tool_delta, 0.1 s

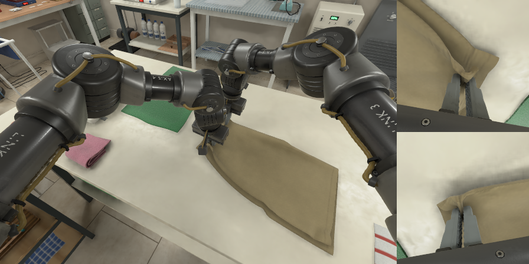R 109 538 548, -5 100 2, 87 5 -49, 5. L 48 538 439, 10 95 30, -87 -6 48, 10. Base. Head -5 48. Camera 1439, 0 74 67, 100 0 0

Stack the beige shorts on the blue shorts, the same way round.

R498491478506501500495 L496510478495500503495 B500500500 E500500
